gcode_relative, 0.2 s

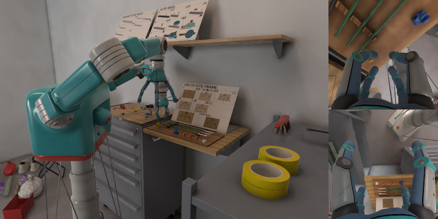R 395 -141 270, 0 0 -100, 0 100 0, 126, tips 0 -73 123, 72 0 123, 0 72 123, -72 0 123. L 418 239 86, 0 0 -100, 74 -67 0, 34, tips 0 24 123, 23 0 123, 0 -23 123, -23 0 123. Base. Camera 407 -978 431, 2 97 -24, 100 -2 0

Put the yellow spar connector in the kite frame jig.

T2 G91 G1 X-7.2 Y7.8 Z0.2 A0.0 B0.0 C0.0 S34.4
